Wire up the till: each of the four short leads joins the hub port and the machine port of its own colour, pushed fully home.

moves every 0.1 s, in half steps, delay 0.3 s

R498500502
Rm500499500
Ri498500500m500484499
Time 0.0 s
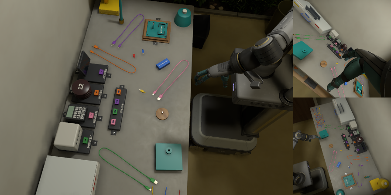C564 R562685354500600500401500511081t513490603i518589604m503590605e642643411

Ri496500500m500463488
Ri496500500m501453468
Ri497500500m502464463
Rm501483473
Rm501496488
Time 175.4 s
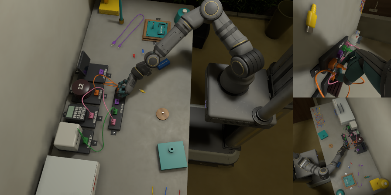C564 R475753381418557508492502400005t515526591i515550591m505537553e571687441

R498522500
hold
hold
Rt507522487
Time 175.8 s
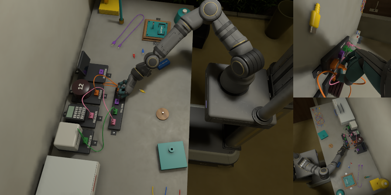C564 R474754381418557508492502400004t513527591i515550591m505537553e571688441

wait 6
R500508500t506516492i504484490
R500504500t502505498i501495497
Rt500499500i500501500
R500502500t500499500
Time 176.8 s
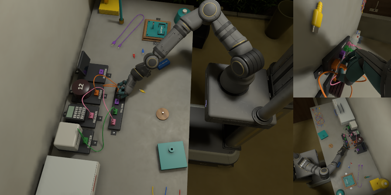C564 R474755381418557508492501400003t512528589i515550591m505537553e571689441

R500490500500502496500t500498500i500502500
R500478500497504490500t500497500i500502500
R500466500497504486500
R502462502495504486500
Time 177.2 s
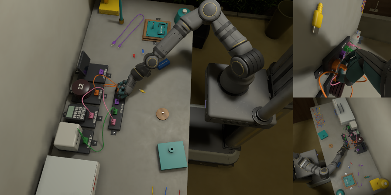C564 R474755381419558508492502400006t511527590i515551591m505537553e571689441

R502470502t501500500i499502500m500499503
R500484502498502494500m500499504
R500494500t502500501i500501500m500500505
Rt502500501m500500505
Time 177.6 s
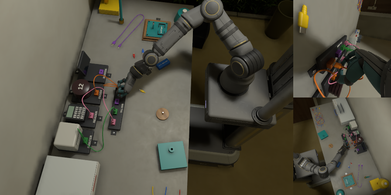C564 R474751381422562508490501401009t511524590i515553591m505537553e571684439

Rm500500505
hold
hold
Rt501503500i500497500m500500502
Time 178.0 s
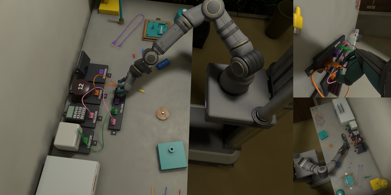C564 R474750381424564508489500401009t514524590i515555591m505537559e571682438

Rt500505500i500495500m500500501
Rt500504500
Rt500503500i500495500
Ri501495500
